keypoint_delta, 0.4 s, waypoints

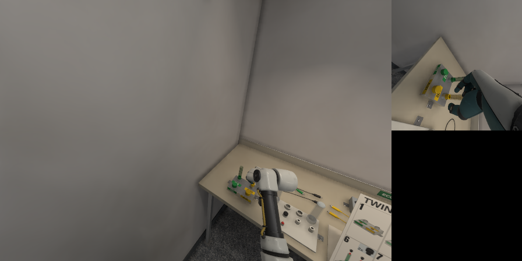R 294 580 488, 35 88 31, -66 0 75, 16, tips 15 25 125, 15 69 126, 6 43 74, -10 40 66, -21 39 60. Base. Camera 719, 0 49 87, 100 0 0

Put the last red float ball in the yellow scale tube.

R591573386500500494510500491t500500500i500500500m500500500r500500499l500500500 B500500500
